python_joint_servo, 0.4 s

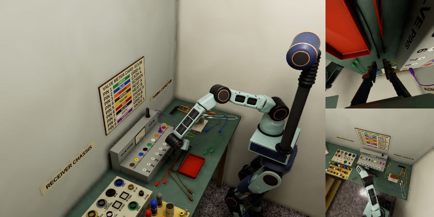R joints -38 65 22 71 132 -90 154, 443 274 71, 9 -71 -70, 98 17 -4, 23. Torso joints 378. Base. Camera -159 1411 1226, 47 -68 -56, -83 -56 0
arm.servo_j([-0.670, 1.137, 0.376, 1.244, 2.297, -1.563, 2.680])
arm.gripper.move(0.023)
torso.move(0.378)
base.move(0.000, 0.000, 0.000)

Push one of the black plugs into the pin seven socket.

arm.servo_j([-0.669, 1.159, 0.367, 1.235, 2.316, -1.543, 2.751])
